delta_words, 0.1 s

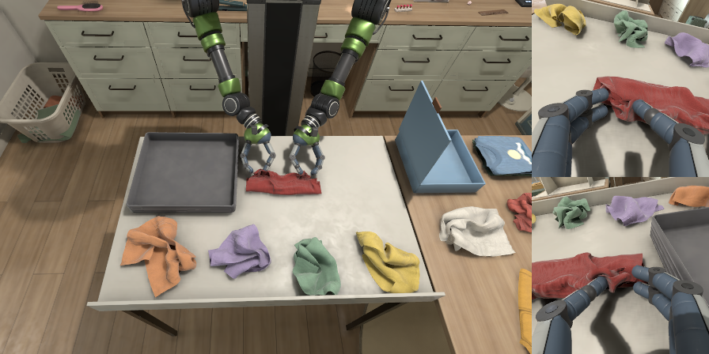R 0 830 586, 3 47 -88, -100 5 -1, 30, tips 0 -24 145, 12 23 146, -12 23 147. L 166 829 581, 3 47 -88, -99 -8 -8, 29, tips 0 24 145, 12 -23 147, -12 -23 147. Base. Camera 868, 3 83 55, 100 -3 0

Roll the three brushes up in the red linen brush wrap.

R up 1 away 1 tipaway 1 open 1t500500500i500501500m500501500 L up 1 away 1 tipaway 0 open 1t500500500i500500500m500499500 B500500500
